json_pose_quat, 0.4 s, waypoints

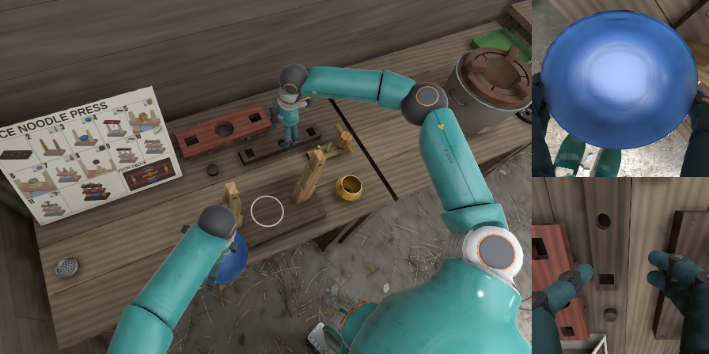R 627 -304 138, 0 2 -100, -95 32 0, 56, tips 0 -37 145, 12 36 147, -12 36 146. L 487 81 161, 1 0 -100, 37 -93 0, 126, tips 0 76 144, 12 -76 145, -12 -76 145. Base. Camera 316 211 1020, 25 -38 -89, -73 -68 9
{"right": {"position": [0.627, -0.304, 0.138], "rotation": [0.006, -0.581, 0.814, 0.007], "gripper": 0.056, "thumb": [0.000, -0.037, 0.145], "index": [0.012, 0.036, 0.147], "middle": [-0.012, 0.036, 0.146]}, "left": {"position": [0.487, 0.081, 0.161], "rotation": [0.001, -0.982, -0.191, -0.004], "gripper": 0.126, "thumb": [0.000, 0.076, 0.144], "index": [0.012, -0.076, 0.145], "middle": [-0.012, -0.076, 0.145]}, "base": [0.000, 0.000, 0.000]}

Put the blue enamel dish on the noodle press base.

{"right": {"position": [0.627, -0.304, 0.139], "rotation": [0.007, -0.581, 0.814, 0.006], "middle": [-0.012, 0.036, 0.147]}, "left": {"position": [0.430, -0.022, 0.173], "rotation": [0.000, -0.982, -0.191, -0.001], "gripper": 0.120, "thumb": [0.000, 0.058, 0.150], "index": [0.012, -0.062, 0.150], "middle": [-0.012, -0.062, 0.150]}}
